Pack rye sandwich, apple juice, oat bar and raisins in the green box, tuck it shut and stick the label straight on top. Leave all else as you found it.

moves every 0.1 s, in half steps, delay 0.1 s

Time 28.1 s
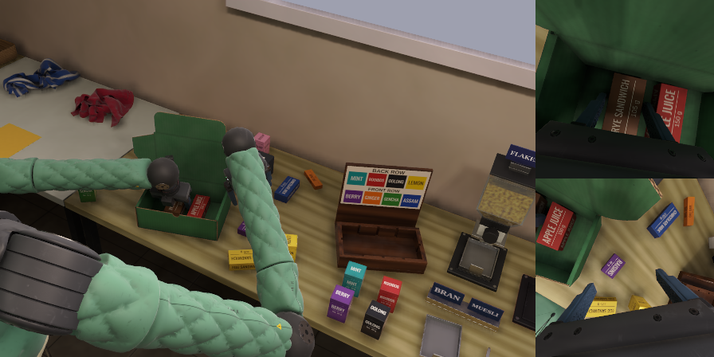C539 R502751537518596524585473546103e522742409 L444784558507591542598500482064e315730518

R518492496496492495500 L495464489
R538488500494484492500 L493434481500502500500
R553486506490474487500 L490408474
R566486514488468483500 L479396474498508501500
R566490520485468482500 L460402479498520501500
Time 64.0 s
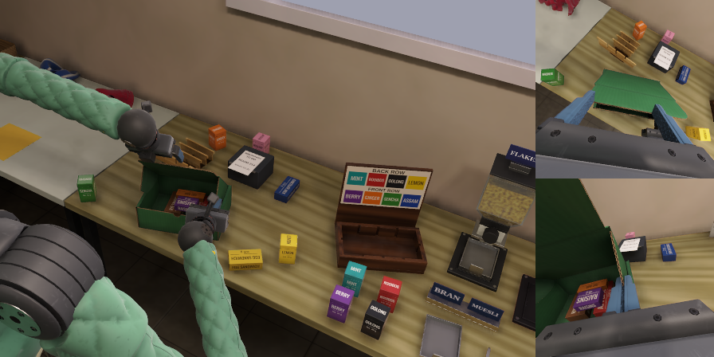C539 R478759536519526595598502480002e501766364 L441723536510581557598501482100e316661542

L492560468
L492562464504502498500
L494570477e511542495
L495576494503500501500e511540495
L499570512503500501500e506540495
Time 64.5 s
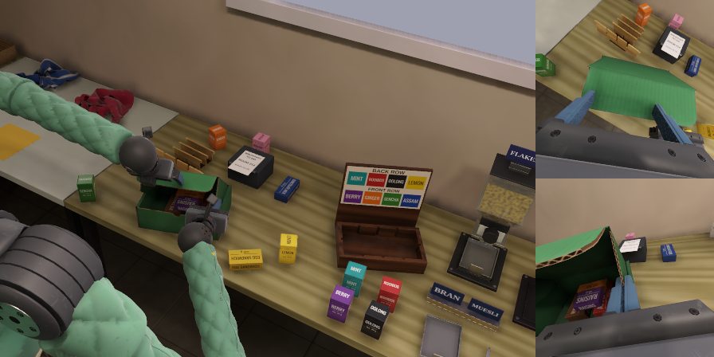C539 R478759536519524595598501480002e500767364 L440739531511580558598500482100e318671541

L501560522e506532495
L500542520
L498520510500500500500
hold
hold
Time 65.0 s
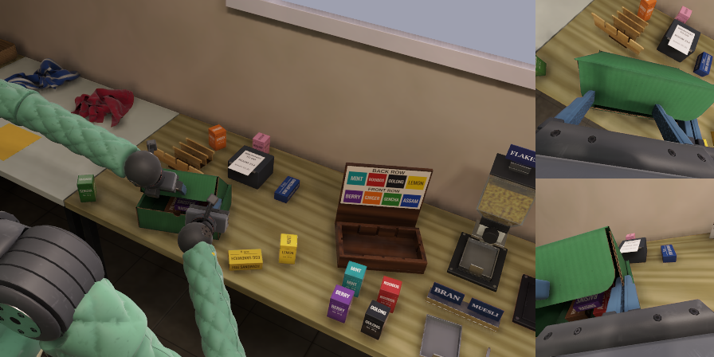C539 R478759536519524595598502480002e500767364 L441748535511580560598501482100e319674540

L497494493
L494474483497500499500
L499452489493500499500
L515434518485500500500
L530434550478506499500
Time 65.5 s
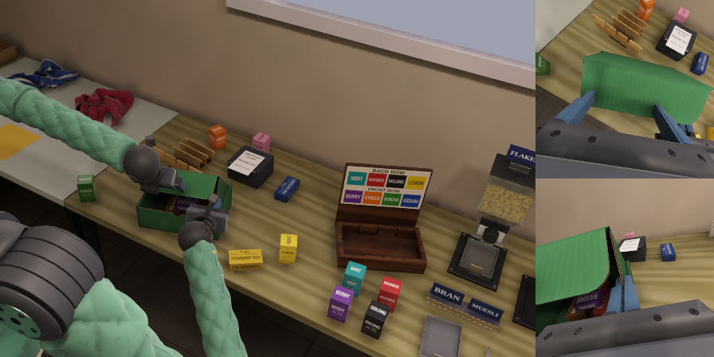C539 R478759536519526595598501480002e501766365 L442740534511582556598500481100e318671541

L537452571476514491500e479482503
L533482573477520484500e470500501
L531498572480524481500
L526512567481526478500
L521530556482528475500
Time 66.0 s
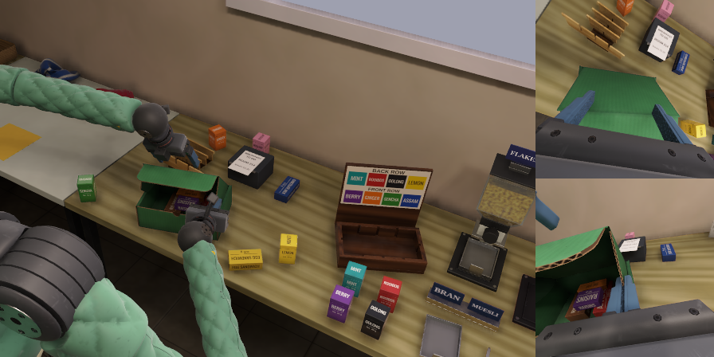C539 R478759536519526595598501480002e501767365 L451736552529589535593484466100e310671541

L515544548482526475500
L515556542483526477500
L514560540483526477500
L514562540481528478500
L510562535481526478500
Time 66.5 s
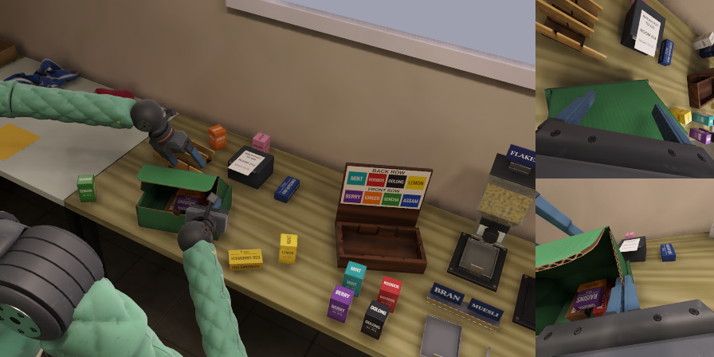C539 R478759536519526595598501480002e501767364 L456750564551585511577460451100e304685538

L508558527485522481500
L503552512491516484500e510554484
L500536496496508491500
L496522486
L497508488500500500500
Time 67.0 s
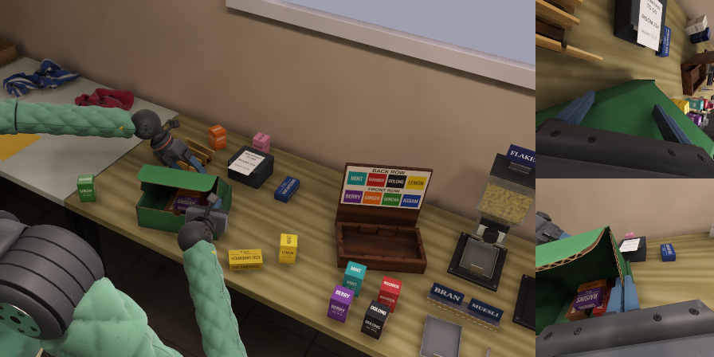C539 R478759536519526595598502480002e501766364 L457762567561579497566448446100e303695535

hold
hold
hold
R498496501502500499540
R498496501502500499540
R498496501502502499540
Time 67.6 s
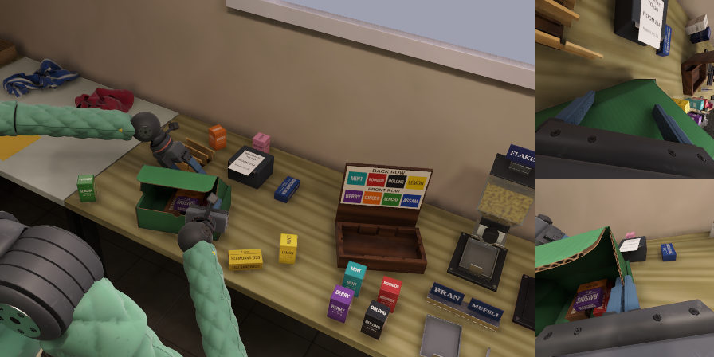C539 R478759536519526595598502480021e501766364 L457762567561579497566447446100e303696535

R499496498502502499540
R499496498500500500540
R497496499500500500540
R497496499500500500526
hold
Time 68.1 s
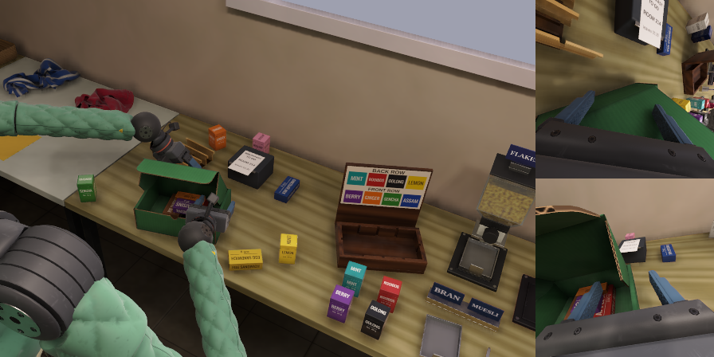C539 R478759536519525595598502480096e500767364 L457762567561579497566448446100e303696535

R497494488
R492490468
R487486442496500500500
R481484416490500502500e529476449
R474476404480500505500
